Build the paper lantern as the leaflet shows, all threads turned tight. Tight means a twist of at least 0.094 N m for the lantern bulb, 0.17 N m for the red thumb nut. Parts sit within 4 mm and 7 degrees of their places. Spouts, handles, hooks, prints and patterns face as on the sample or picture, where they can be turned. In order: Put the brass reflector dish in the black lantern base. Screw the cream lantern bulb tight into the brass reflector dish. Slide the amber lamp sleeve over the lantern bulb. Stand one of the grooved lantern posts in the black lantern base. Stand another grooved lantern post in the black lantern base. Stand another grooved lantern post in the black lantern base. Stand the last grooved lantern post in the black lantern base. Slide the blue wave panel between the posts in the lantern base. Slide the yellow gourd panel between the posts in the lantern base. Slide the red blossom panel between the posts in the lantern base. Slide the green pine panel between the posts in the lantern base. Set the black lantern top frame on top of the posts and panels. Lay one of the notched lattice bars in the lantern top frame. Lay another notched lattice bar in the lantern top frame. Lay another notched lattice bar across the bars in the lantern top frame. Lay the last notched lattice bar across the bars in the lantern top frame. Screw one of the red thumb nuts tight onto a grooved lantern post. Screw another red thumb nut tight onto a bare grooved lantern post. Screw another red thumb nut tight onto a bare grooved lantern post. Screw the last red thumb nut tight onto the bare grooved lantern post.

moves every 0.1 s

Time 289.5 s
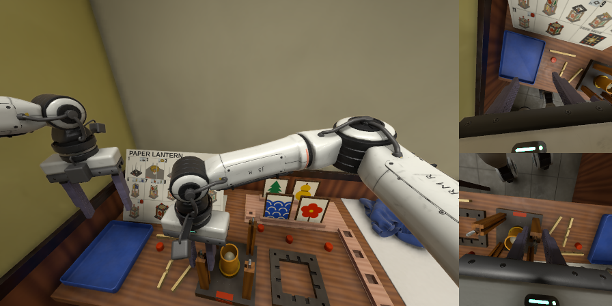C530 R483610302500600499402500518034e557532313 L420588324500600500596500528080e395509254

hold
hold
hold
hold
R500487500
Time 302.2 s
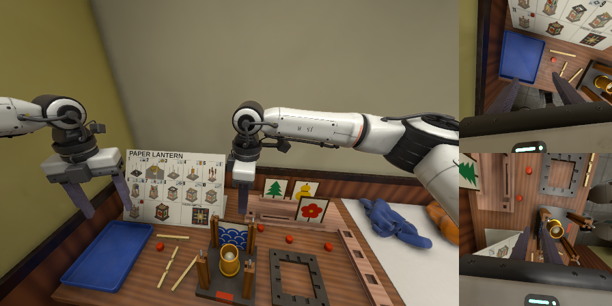C530 R512593334500600500483500402028e582530310 L420588324500600500596500528080e395509254

R543502530500499500500
R543505530
R543506530500499499500
R543506530500499499500
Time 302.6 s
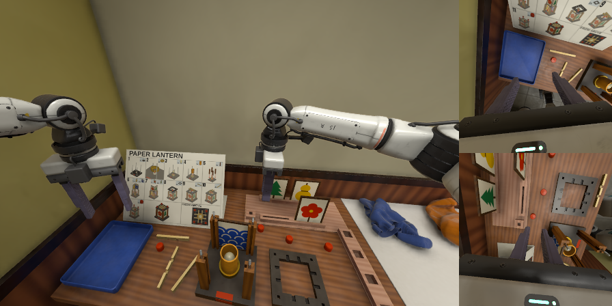C530 R531595347500600500484500401028e593533306 L420588324500600500596500528080e394509254

R543506530
R543506530500499500500
R543506530
R542506530e505500497
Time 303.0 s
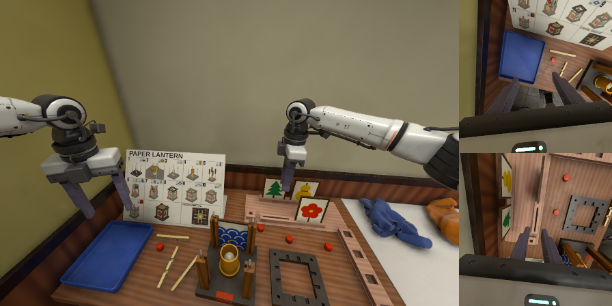C530 R551598361499600499485499401028e598535303 L420588324500600500596500528080e394509254

R542505530501499499500
R542504531
R543506530501499500500
R541506529
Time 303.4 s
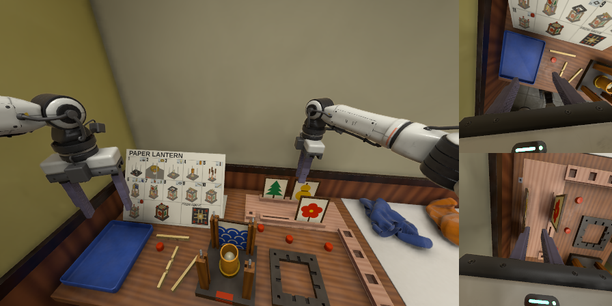C530 R570600374499600499486499401028e597535304 L420588324500600500596500528080e394509254

R536505526501499499500
R528504522
R515502513
hold
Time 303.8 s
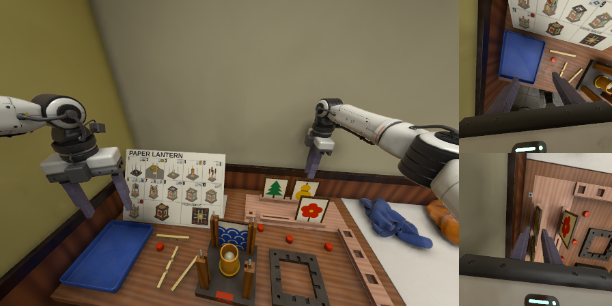C530 R580601381500600500487500401028e591536307 L420588324500600500596500528080e395509254

hold
R500500500
R500501500500500500500
R500509500
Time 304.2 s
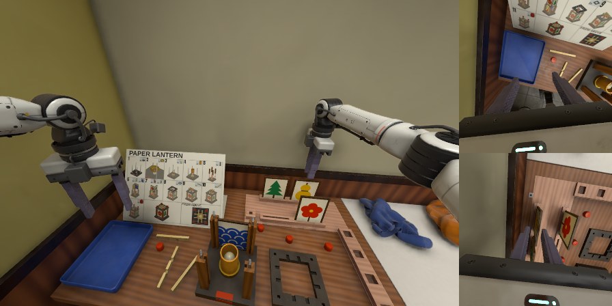C530 R580602382500600500487500401028e591537307 L420588324500600500596500528080e395509254

R500517499
R500521499
R500521500
R499520500
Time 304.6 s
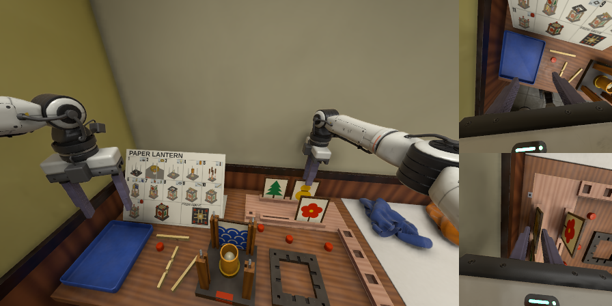C530 R580611381500600500487500401028e591540307 L420588324500600500596500528080e395509254

R499517500
R500511500
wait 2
R500499500500500500495
R500500500
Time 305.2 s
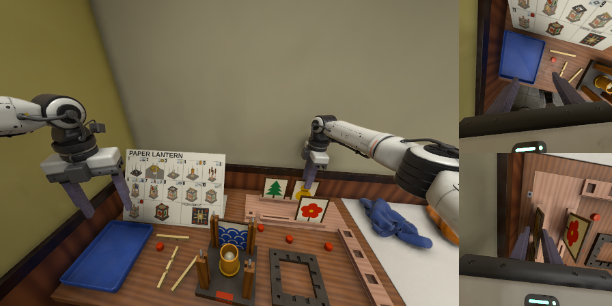C530 R580615381500600500487500401028e591542307 L420588324500600500596500528080e395509254

hold
hold
R500500500500499500495
hold
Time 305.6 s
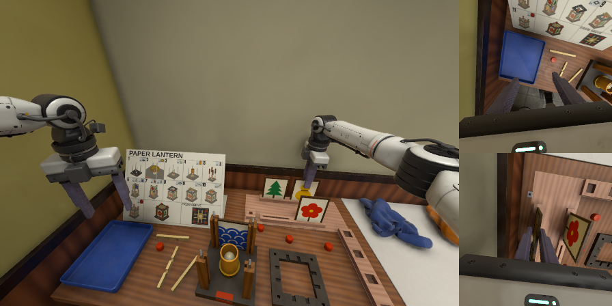C530 R580615381500600500488500401018e591543307 L420588324500600500596500528080e395509254

R500500500500500500495
hold
R500500500500500500496
hold
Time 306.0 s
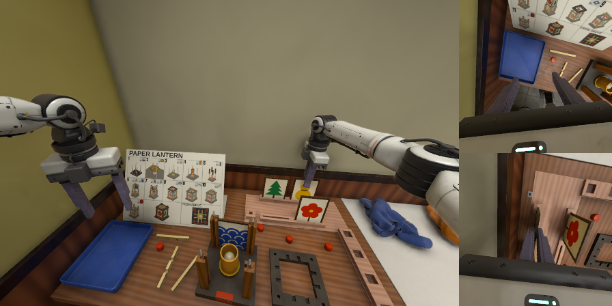C530 R580615381500600500488500401007e591543307 L420588324500600500596500528080e395509254

R500500500500500500497
hold
hold
hold
R500488500
